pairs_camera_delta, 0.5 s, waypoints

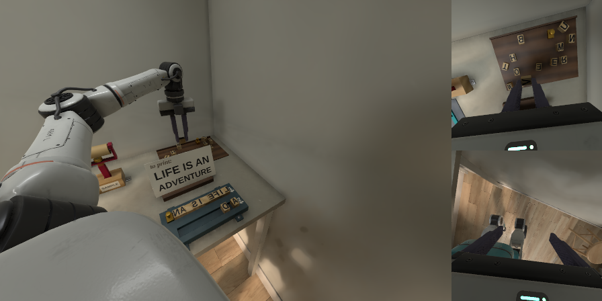R 272 232 64, 0 83 55, 70 40 -59, 128. L -193 -54 661, -2 83 56, 89 -23 38, 27. Base. Head 45 34. Camera 455, 0 -83 -56

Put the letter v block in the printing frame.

R: position x=+0 y=+0 z=+0 rotation rx=+0.1 ry=+0.0 rz=+0.0 | L: position x=+59 y=+4 z=-125 rotation rx=-0.8 ry=+24.0 rz=+18.4 grip=-27 | base forward=+0 left=+0 turn_left=+0.0 | head pan=-0.1 tilt=+0.0
